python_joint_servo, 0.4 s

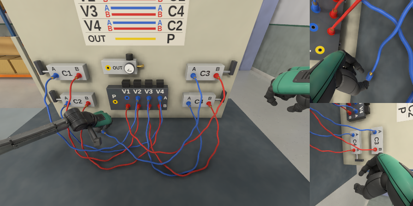R joints 20 71 19 136 65 -89 -13, 426 -343 301, 37 -49 -79, 80 60 0, 11, tips 15 29 124, 15 65 126, 7 43 74, -10 41 66, -22 39 60. L joints 68 56 -76 96 43 -44 3, 609 259 34, 33 36 -87, -75 66 -1, 11, tips 15 -28 125, 15 -64 125, 6 -44 74, -10 -40 66, -22 -39 59. Torso joints 273. Base. Head 0 28. Camera 134 0 498, 84 0 -54, 0 -100 0
right.servo_j([0.341, 1.243, 0.324, 2.377, 1.127, -1.550, -0.224])
right.gripper.move(0.011)
right.move_thumb(0.015, 0.029, 0.124)
right.move_index(0.015, 0.065, 0.126)
right.move_middle(0.007, 0.043, 0.074)
right.move_ring(-0.010, 0.041, 0.066)
right.move_little(-0.022, 0.039, 0.060)
left.servo_j([1.182, 0.986, -1.332, 1.677, 0.742, -0.769, 0.050])
left.gripper.move(0.011)
left.move_thumb(0.015, -0.028, 0.125)
left.move_index(0.015, -0.064, 0.125)
left.move_middle(0.006, -0.044, 0.074)
left.move_ring(-0.010, -0.040, 0.066)
left.move_little(-0.022, -0.039, 0.059)
torso.move(0.273)
base.move(0.000, 0.000, 0.000)
head.move(0.001, 0.481)

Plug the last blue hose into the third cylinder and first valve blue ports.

right.servo_j([0.345, 1.247, 0.317, 2.375, 1.128, -1.547, -0.221])
right.gripper.move(0.010)
right.move_index(0.015, 0.065, 0.125)
right.move_middle(0.007, 0.043, 0.073)
right.move_little(-0.021, 0.039, 0.059)
left.servo_j([1.145, 0.967, -1.338, 1.642, 0.702, -0.729, 0.069])
left.move_index(0.015, -0.065, 0.126)
left.move_little(-0.021, -0.040, 0.059)
